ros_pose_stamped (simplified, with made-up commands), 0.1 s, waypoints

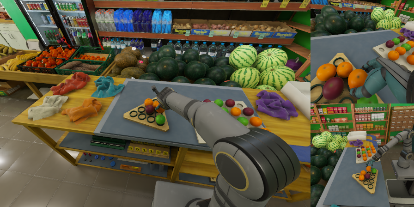R 494 205 95, 21 52 -83, 63 -72 -29, 48, tips 13 8 104, 18 69 105, 3 69 105. Base. Camera 21 171 577, 72 10 -69, 14 -99 0
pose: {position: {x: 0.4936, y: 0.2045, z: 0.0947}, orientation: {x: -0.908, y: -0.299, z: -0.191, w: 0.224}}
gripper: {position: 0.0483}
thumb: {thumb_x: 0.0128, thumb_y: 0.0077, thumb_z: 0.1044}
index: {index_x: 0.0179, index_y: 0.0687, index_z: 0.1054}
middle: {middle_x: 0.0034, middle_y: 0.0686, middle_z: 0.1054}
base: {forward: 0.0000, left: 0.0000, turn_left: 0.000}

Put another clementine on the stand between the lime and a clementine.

pose: {position: {x: 0.4962, y: 0.2120, z: 0.0643}, orientation: {x: -0.907, y: -0.291, z: -0.197, w: 0.233}}
gripper: {position: 0.0347}
thumb: {thumb_x: 0.0135, thumb_y: 0.0190, thumb_z: 0.1035}
index: {index_x: 0.0176, index_y: 0.0613, index_z: 0.1046}
middle: {middle_x: 0.0035, middle_y: 0.0649, middle_z: 0.1049}
base: {forward: 0.0002, left: 0.0005, turn_left: 0.000}
